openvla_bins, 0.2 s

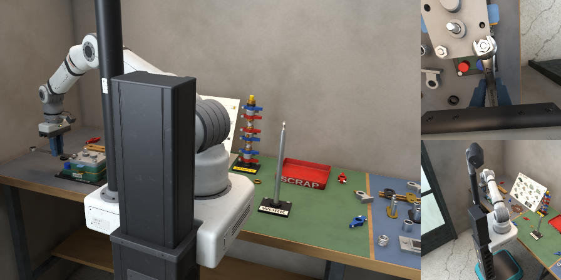R -573 44 1428, -4 94 34, -38 30 -88, 18. Base. Camera 1459, 3 -94 -35

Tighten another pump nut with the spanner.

132 126 134 127 152 137 0 128 128 128
